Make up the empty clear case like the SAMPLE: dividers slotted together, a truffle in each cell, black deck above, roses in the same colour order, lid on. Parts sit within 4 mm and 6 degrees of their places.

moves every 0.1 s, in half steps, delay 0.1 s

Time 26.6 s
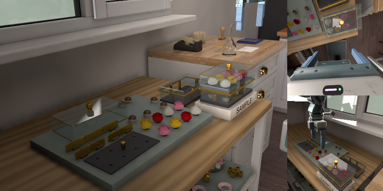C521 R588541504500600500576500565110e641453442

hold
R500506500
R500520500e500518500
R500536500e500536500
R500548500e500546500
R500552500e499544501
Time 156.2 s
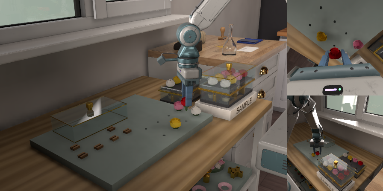C521 R534598488500600500487500599037e597480483

R523420573
R527442591
R530462603
R533478609
R534490610e518512541
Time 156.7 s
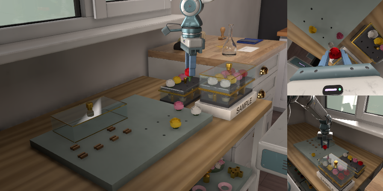C521 R540578510500600499487501599037e610476481

R534498610e516516549
R533502611
R534502610
R534506610
R536510609
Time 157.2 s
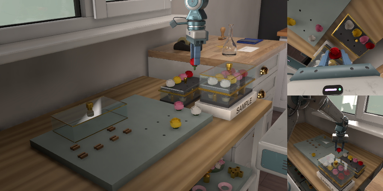C521 R549578539500600499487501599037e613481495

R533512609
R532520607
R533532604
R528540584
R515542552503500501500
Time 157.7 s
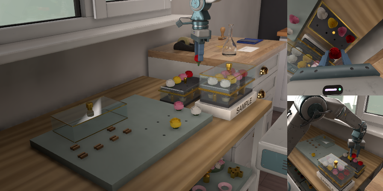C521 R558583567500600499487501599037e614492511

R504532521
R501516506
hold
hold
hold
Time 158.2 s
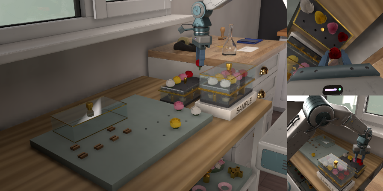C521 R559589571500600500487500599037e613494514

hold
R498516497e503506510
R499536494
R500550496
R498550497
R499540498
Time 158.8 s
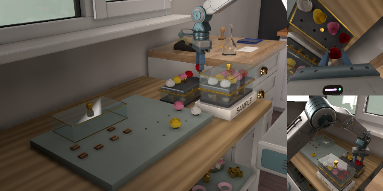C521 R559595571500600500487500599037e613496516

R500530500
R500522500
R500520500
hold
R500504500
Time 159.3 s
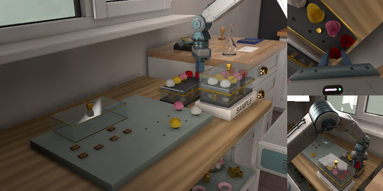C521 R559603571500600500487500599038e612499519

hold
hold
R500502500500500500510
R500502500500500500508
hold
hold
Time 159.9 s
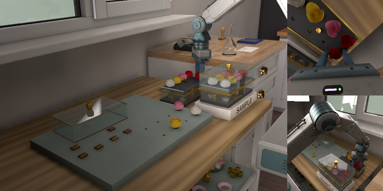C521 R559604571500600500487500599047e612499519

R500488500
R500468500
R497440495500500500511
R492412484
R483406464
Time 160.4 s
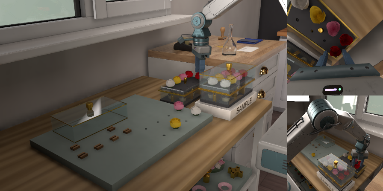C521 R559595570500600500487500599056e613494514

R470418439
R457440418
R452460405
R449478400
R447490397e487480459
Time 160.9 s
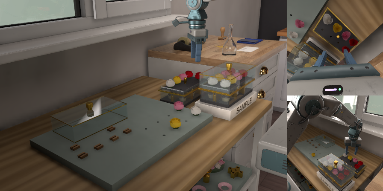C521 R549578551500600500487500599056e611484499

R448500396
R449508397
R449520400
R451536404
R458558416
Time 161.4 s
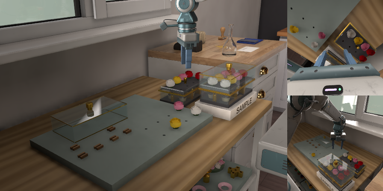C521 R536581524500600500487500599056e604481491

R467580431
R477582455
R488568477
R498542492
R502518499
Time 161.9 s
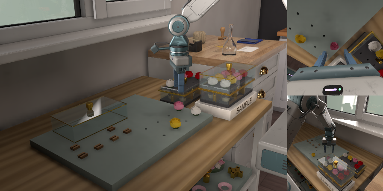C521 R529599511500600500487500599056e595486494

hold
hold
hold
hold
R499514498
R501532497
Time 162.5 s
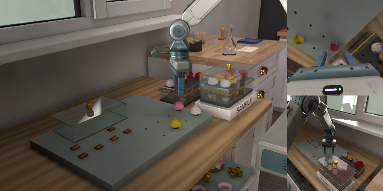C521 R529600511500600500487500599056e594486495

R501554497
R502562499
R502552499
R502530499
R499512498
